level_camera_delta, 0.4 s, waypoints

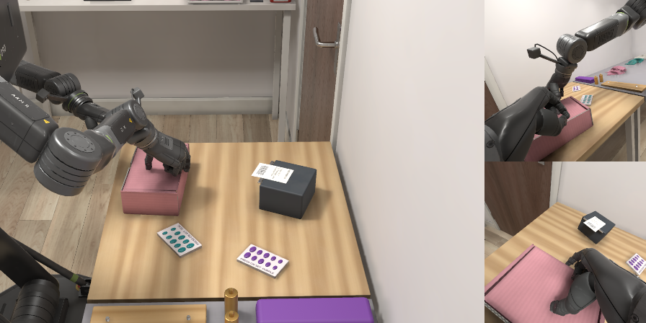R -179 925 1324, -15 93 33, 99 13 9, 53, tips 15 0 124, 15 94 126, 6 44 75, -10 40 66, -22 39 59. L -323 883 1331, 26 77 -58, -85 47 23, 0, tips 9 -51 119, 17 -54 122, 6 -44 66, -10 -42 59, -22 -40 54. Base. Camera 1000, 0 57 83, 100 -1 0

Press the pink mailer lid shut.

R501500500500500500482t499509502i500500500m500499499r500501500l500500500 L501500500500500500500t504501500i503499501m500499496r500499497l500498497
